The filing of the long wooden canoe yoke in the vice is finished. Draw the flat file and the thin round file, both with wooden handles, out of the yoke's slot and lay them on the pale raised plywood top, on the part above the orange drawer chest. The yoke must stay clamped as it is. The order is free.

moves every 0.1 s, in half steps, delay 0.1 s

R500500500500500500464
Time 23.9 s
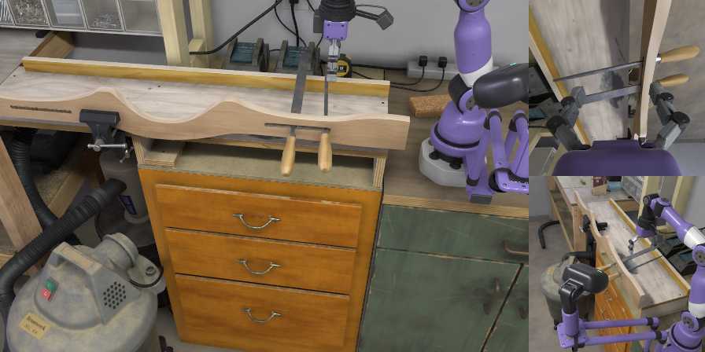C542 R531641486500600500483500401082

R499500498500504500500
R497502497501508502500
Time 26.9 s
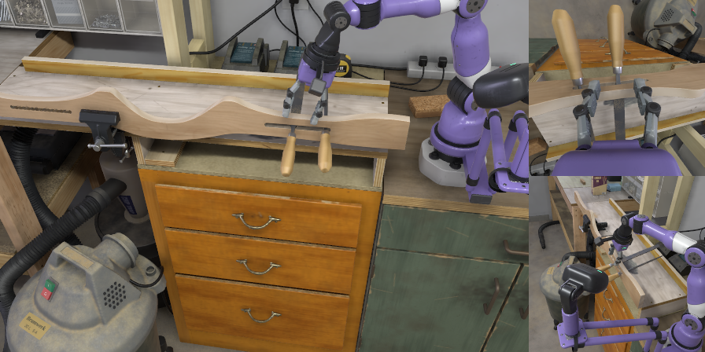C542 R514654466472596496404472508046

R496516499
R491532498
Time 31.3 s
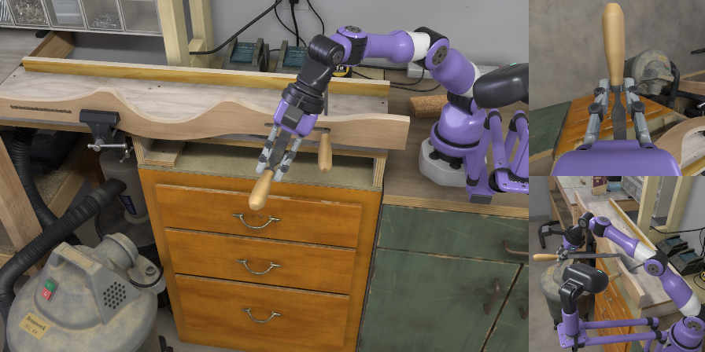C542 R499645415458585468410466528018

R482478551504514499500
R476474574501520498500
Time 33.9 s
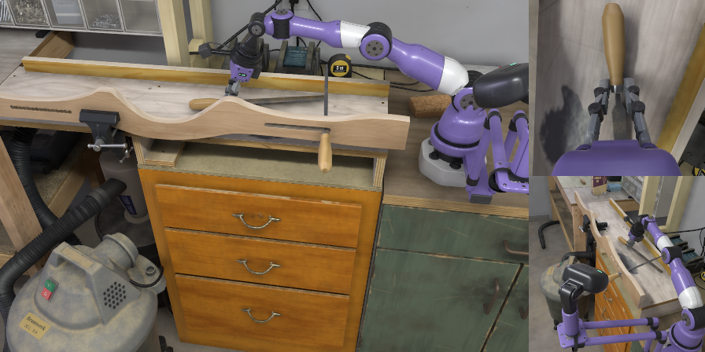C542 R474679517463593503489492599018

hold
hold
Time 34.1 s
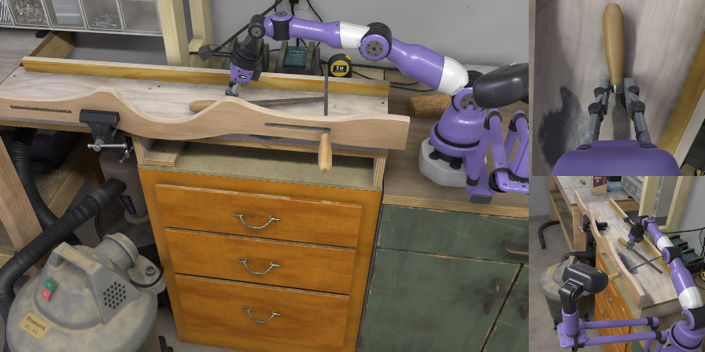C542 R474679516463593503489493599018

hold
hold
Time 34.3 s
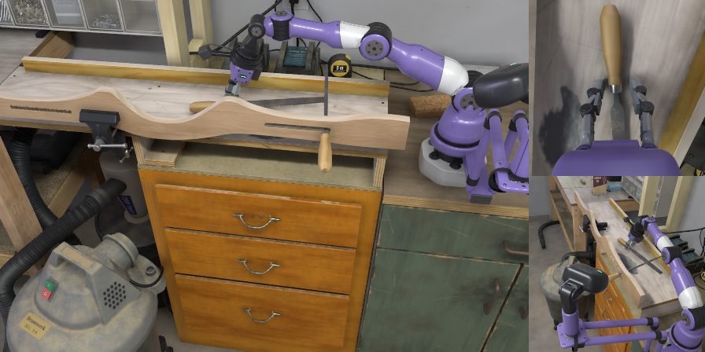C542 R474679516463593503489492599044

hold
hold
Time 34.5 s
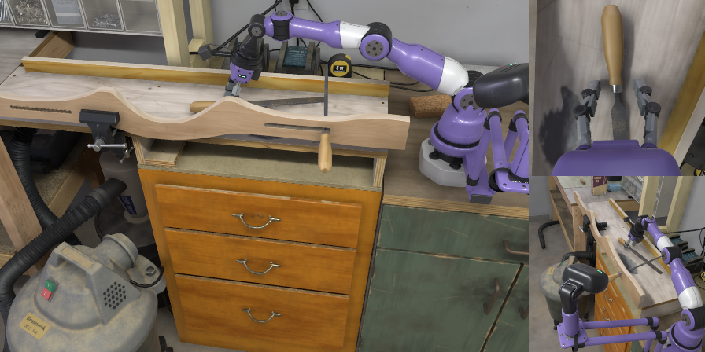C542 R474679516463593503489492599045

hold
hold
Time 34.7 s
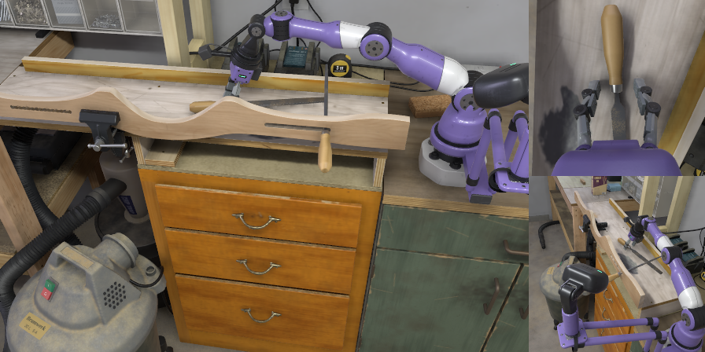C542 R474679516463593503489492599045

R502488499
R506470498
R512446492502494499500
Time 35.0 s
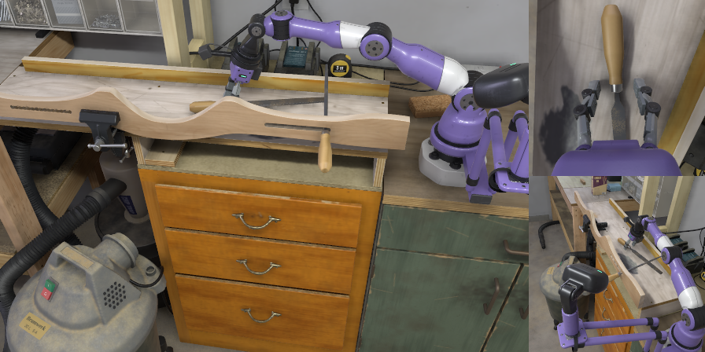C542 R474678516463593503489492599045

R522428483504488499500
R530426466506478498500
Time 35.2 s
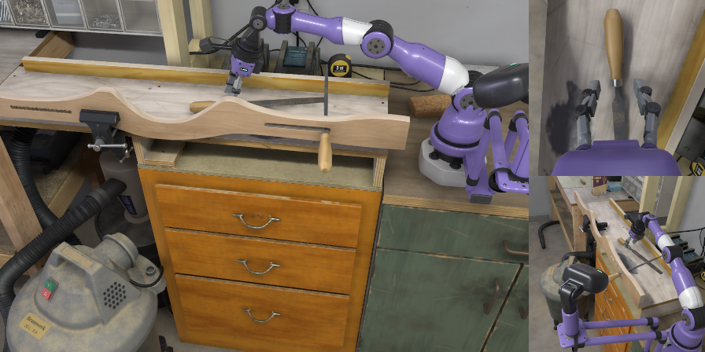C542 R475672516463593503487492599045

R534434454507470496500
R538444447508466498500
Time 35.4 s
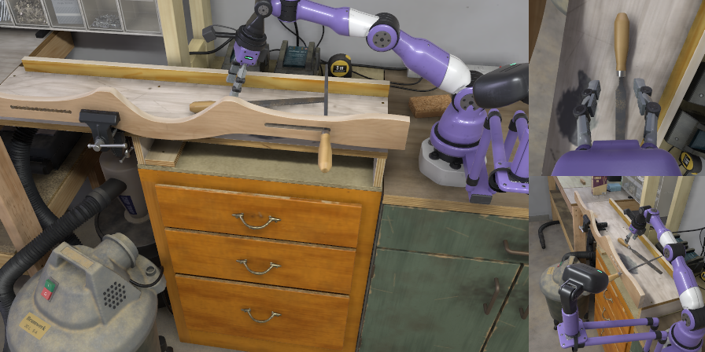C542 R479664512463593502480490597045

R540454444506464498500
R542464444506464498500
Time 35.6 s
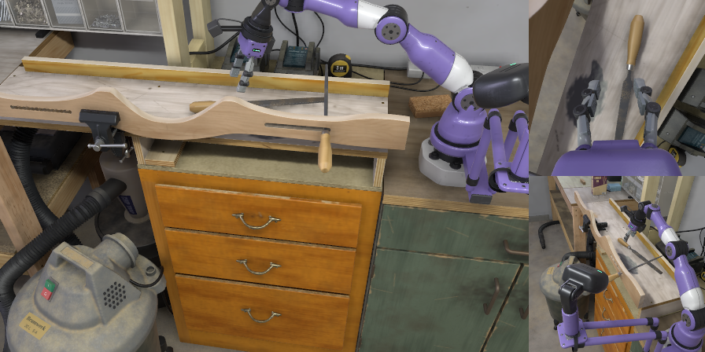C542 R483658507464593501468487594045

R542470444506464500500
R544474443504464501500
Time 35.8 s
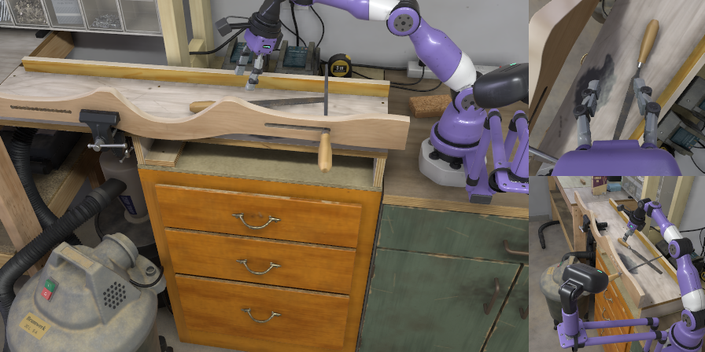C542 R487653501464593498455485588045

R545478443504464501500
R547482442504464501500
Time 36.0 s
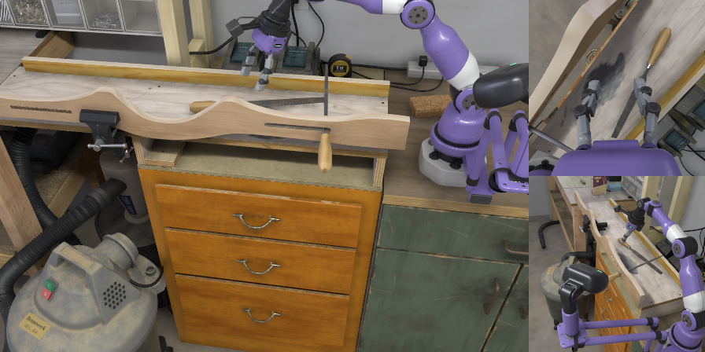C542 R492650495464593495444482581045

R549486441504464501500
R549490441505464503500
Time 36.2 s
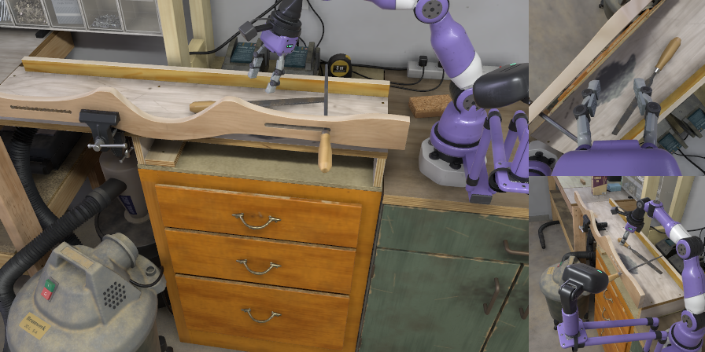C542 R497648488464593493434480572045

R550494443505464503500
R550500445503464503500
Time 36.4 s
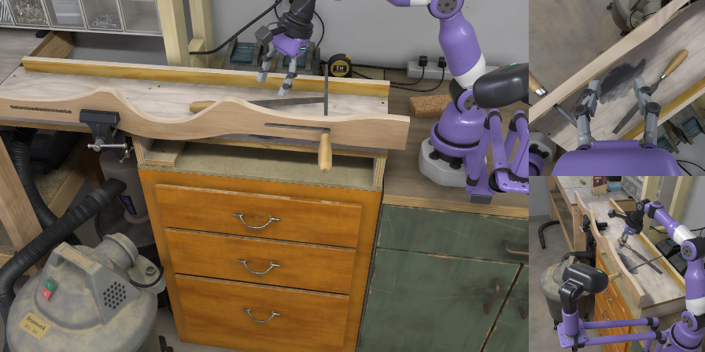C542 R502647482464593490425478562045

R550504445503464503500
R553510447502464501500
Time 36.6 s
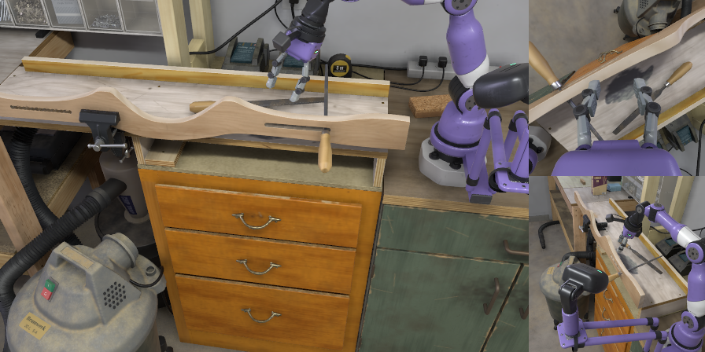C542 R507646476464592486418475551045

R554516450504464501500
R555522452504464501500
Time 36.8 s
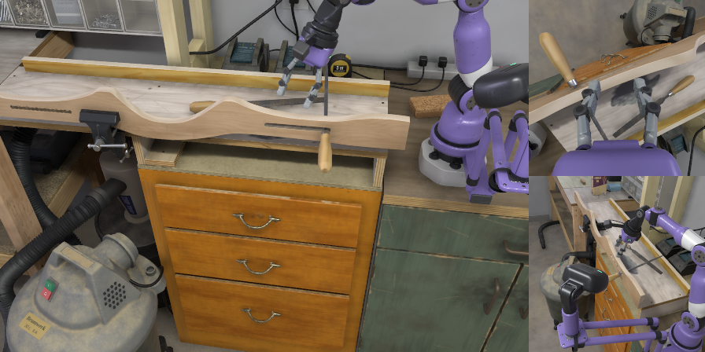C542 R513647470465592483412474540045

R553526455502464501500
R550528458502466501500
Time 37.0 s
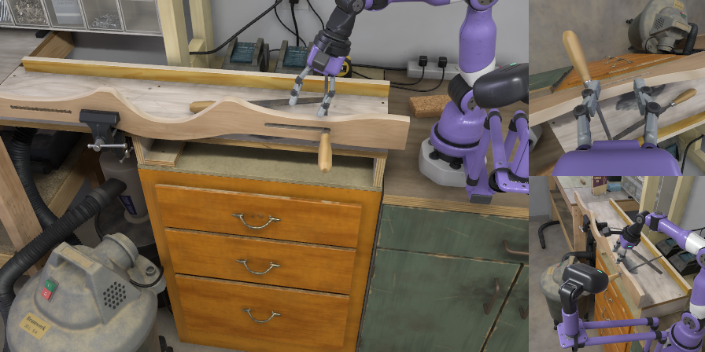C542 R519649465466592480408472527045

R547528463502468501500
R536522475501476502500
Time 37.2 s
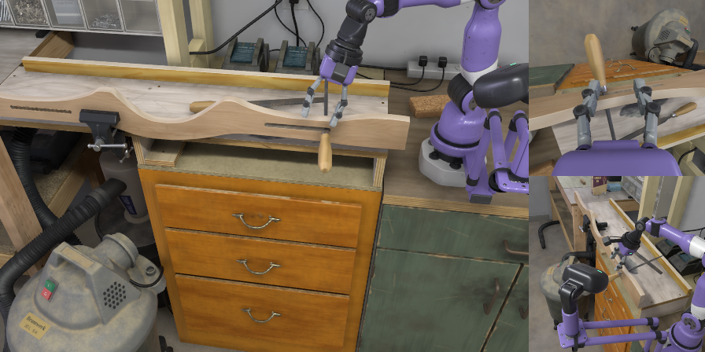C542 R525652461468592477405471514045

R523514485500486500500
R510506493499492498500
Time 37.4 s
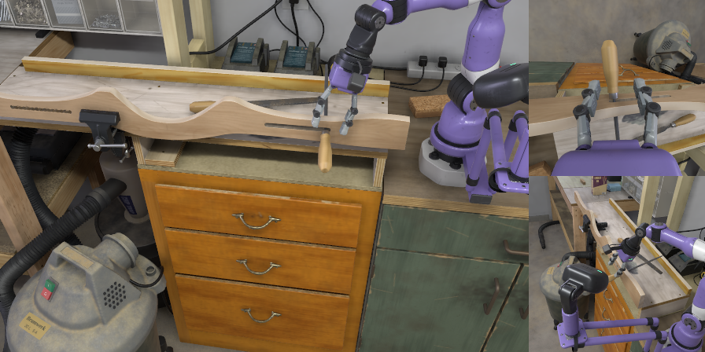C542 R529655458469592475405470505045

R503502497
R500500500500500500500
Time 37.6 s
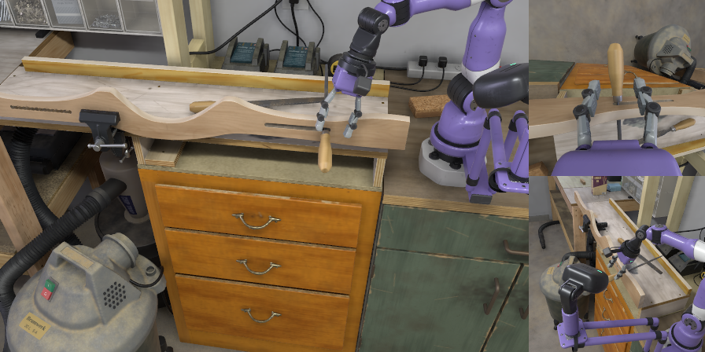C542 R530655457470592474405470502045

hold
hold
R497512497
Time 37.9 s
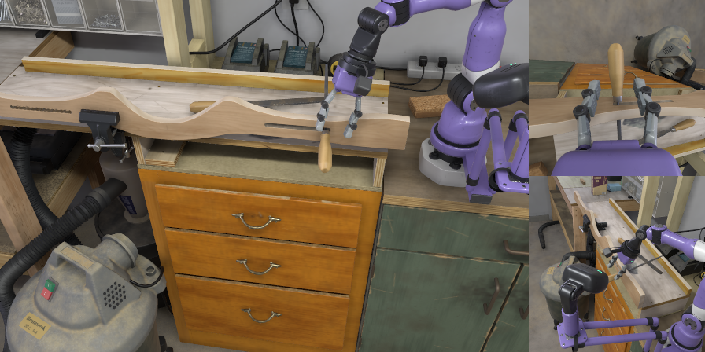C542 R530655457470592474405470502045

R493524492
R490540486
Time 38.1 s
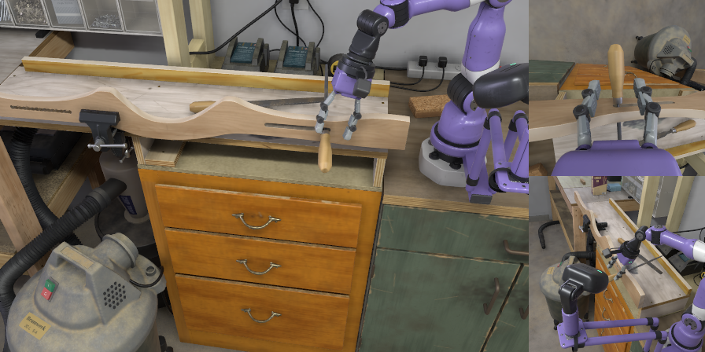C542 R530657456471592474405470502045

R487550485
R488544489
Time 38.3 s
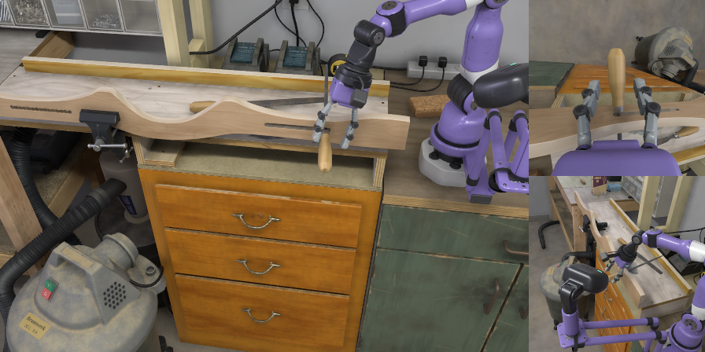C542 R528662455471592474405470502045

R491528492
R495514497
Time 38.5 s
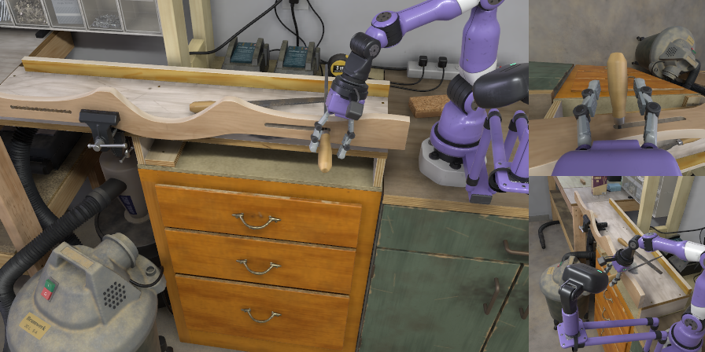C542 R527666453471592474405470502045

hold
hold
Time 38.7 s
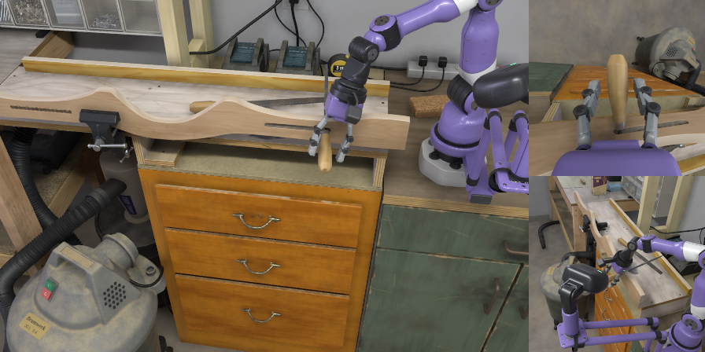C542 R527668453471592474405470502045

R500498500500500500460
R500500500500500500460
R499500498500500500460
hold
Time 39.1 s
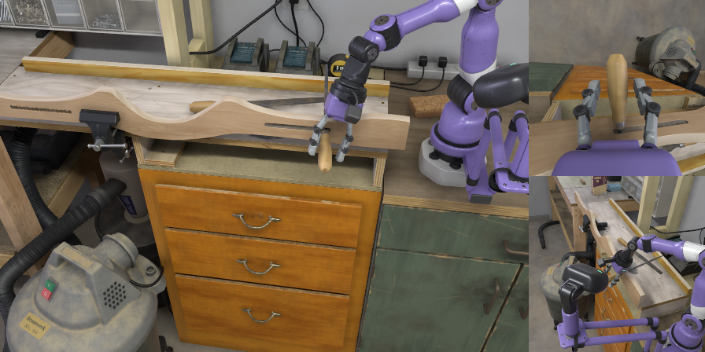C542 R527668453471592474405470502045

hold
R501500502500500500464
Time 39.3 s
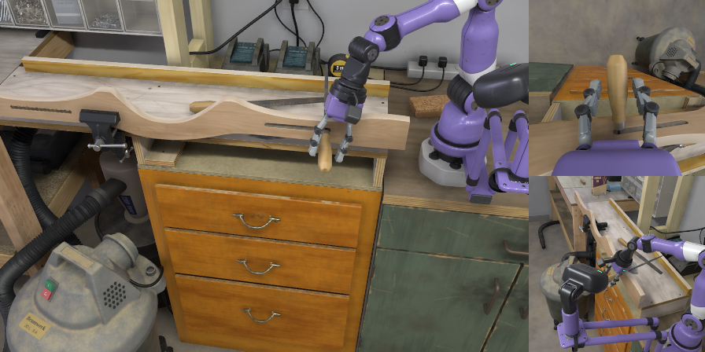C542 R527668453471592474405470502035

hold
hold
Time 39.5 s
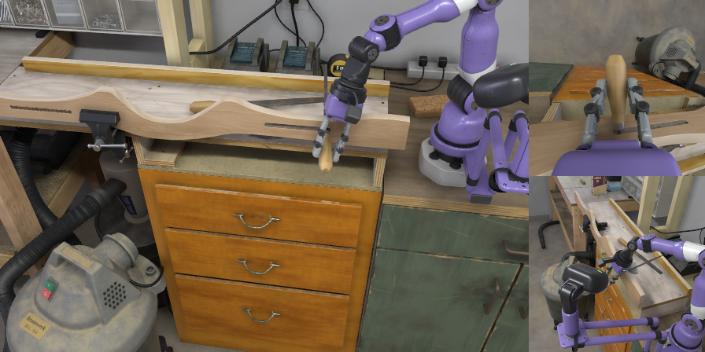C542 R527667453471592474405470502026

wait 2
R498498494496502501500
R495494485492502502500
